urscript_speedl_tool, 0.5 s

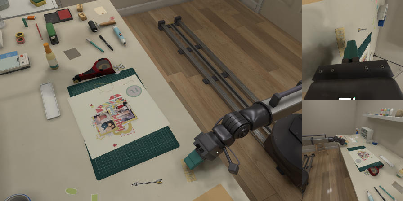R 125 711 348, -74 53 -42, -46 -85 -26, 0. Base. Camera 749, 0 76 65, 100 0 0

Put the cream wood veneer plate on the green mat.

speedl(in_tool([0.013, -0.018, 0.040, 0.25, 0.03, -0.02]), a=5)
rq_move(255)
set_base([0.000, 0.000, 0.000])
